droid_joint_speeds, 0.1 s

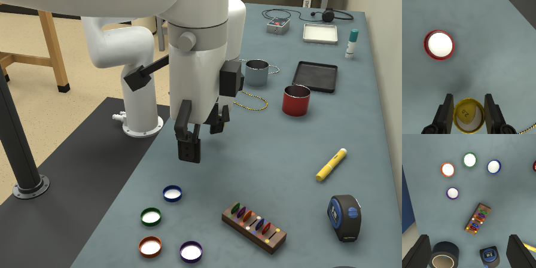R joints 54 -18 -15 117 -5 80 -140, 378 -102 221, 0 0 -100, 0 100 0, 89. L joints 51 -23 -19 146 -8 64 -105, 326 173 66, -11 8 -99, -60 79 13, 39. Camera 514 -540 552, -24 78 -58, 96 28 -1

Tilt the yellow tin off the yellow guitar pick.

[0.00, 0.01, -0.01, 0.00, 0.00, 0.00, -0.01, 0.00, -0.12, -0.26, 0.50, 0.30, -0.54, -0.05, 0.78, 0.67]
